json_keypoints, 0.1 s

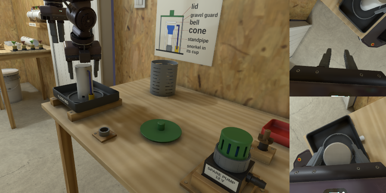R 499 100 118, 16 34 -93, 90 -43 0, 72. L 515 290 222, 0 0 -100, -87 -50 0, 34. Camera 137 -484 301, 72 59 -37, 64 -76 3
{"right": {"points": [479.8, 59.8, 229.3, 457.7, 120.0, 117.9, 541.0, 80.3, 118.1]}, "left": {"points": [515.5, 290.1, 341.9, 492.1, 276.5, 222.0, 538.6, 303.1, 221.9]}}

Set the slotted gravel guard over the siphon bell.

{"right": {"points": [478.7, 56.3, 239.4, 456.6, 116.6, 128.0, 539.9, 76.8, 128.2]}, "left": {"points": [515.6, 290.1, 341.8, 492.2, 276.5, 221.9, 538.7, 303.1, 221.8]}}
